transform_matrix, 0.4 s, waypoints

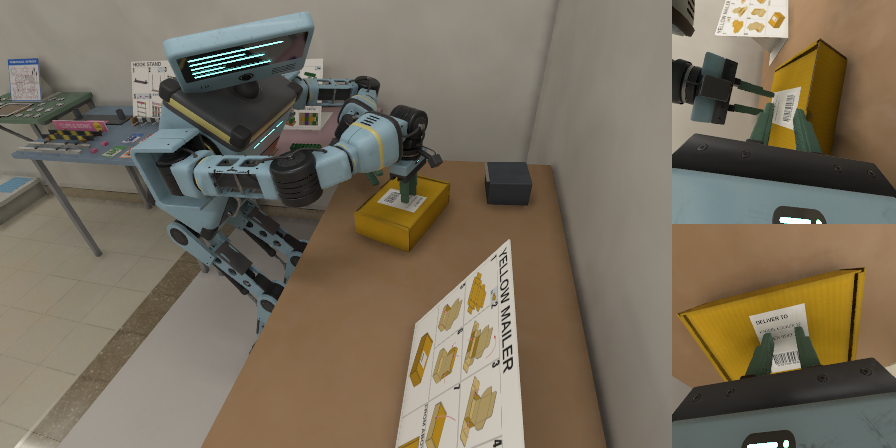R 588 -15 101, 0 0 -100, -25 -97 0, 30. L 483 35 114, 64 -70 -33, -37 10 -92, 28. Base. Camera 799 -885 720, -36 70 -62, 92 37 -12
right matrix: 0.967 -0.253 0.004 0.588 -0.253 -0.967 0.003 -0.015 0.003 -0.004 -1.000 0.101; gripper: 0.030
left matrix: -0.678 -0.370 0.635 0.483 -0.709 0.099 -0.699 0.035 0.195 -0.924 -0.329 0.114; gripper: 0.028
base: 0.000 0.000 0.000

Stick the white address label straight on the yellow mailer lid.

right matrix: 0.967 -0.253 0.003 0.564 -0.253 -0.967 0.002 -0.009 0.003 -0.003 -1.000 0.088
left matrix: -0.637 -0.534 0.556 0.512 -0.719 0.151 -0.678 0.116 0.278 -0.832 -0.480 0.147; gripper: 0.030
